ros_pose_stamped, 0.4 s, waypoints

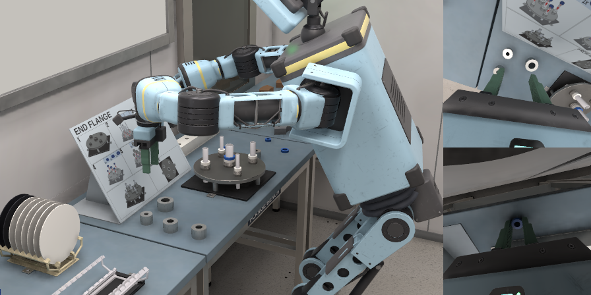R 656 -238 18, 0 1 -100, -17 -99 -1, 22. L 518 258 165, 0 0 -100, -1 -100 0, 53. Base. Camera -121 1867 908, 24 -90 -37, -97 -26 -1
right_pose: {position: {x: 0.6556, y: -0.2384, z: 0.0178}, orientation: {x: -0.996, y: 0.085, z: -0.002, w: 0.004}}
right_gripper: {position: 0.0221}
left_pose: {position: {x: 0.5178, y: 0.2584, z: 0.1650}, orientation: {x: -1.000, y: 0.004, z: 0.001, w: 0.002}}
left_gripper: {position: 0.0529}
base: {forward: 0.0000, left: 0.0000, turn_left: 0.000}

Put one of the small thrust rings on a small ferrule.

right_pose: {position: {x: 0.6255, y: -0.2224, z: 0.0814}, orientation: {x: -0.996, y: 0.085, z: -0.002, w: 0.005}}
right_gripper: {position: 0.0162}
left_pose: {position: {x: 0.5175, y: 0.2583, z: 0.1653}, orientation: {x: -1.000, y: 0.004, z: 0.001, w: 0.002}}
base: {forward: -0.0002, left: -0.0001, turn_left: 0.000}
